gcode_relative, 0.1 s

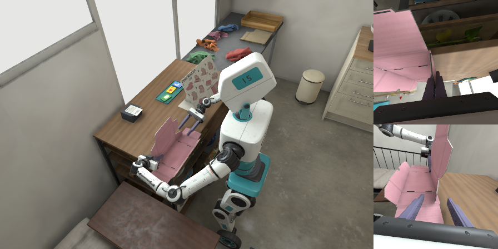R 477 -84 896, 29 86 -42, 95 -31 2, 75. L 513 174 893, -5 -83 -55, 100 -6 0, 2. Base. Camera -132 949 2232, 34 -60 -73, -89 -45 -4

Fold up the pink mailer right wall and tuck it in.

T1 G91 G1 X-4.0 Y-5.1 Z0.6 A-5.2 B2.0 C0.2 S101.2
T2 G91 G1 X4.9 Y-0.6 Z0.1 A0.0 B0.0 C0.0 S0.0
